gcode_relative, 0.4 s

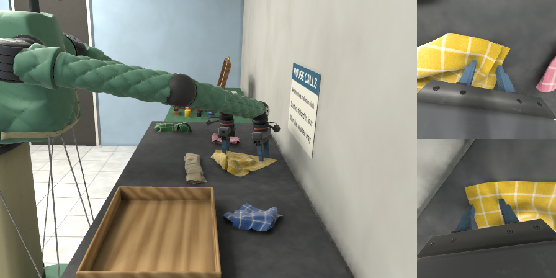R 973 126 869, 15 -9 -98, -52 -86 0, 54. L 803 205 868, 0 1 -100, 27 96 0, 44. Base. Camera 720 -1458 1431, 0 96 -29, 100 0 2

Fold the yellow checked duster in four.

T1 G91 G1 X-0.1 Y-0.4 Z-6.3
T2 G91 G1 X0.1 Y0.2 Z-5.8
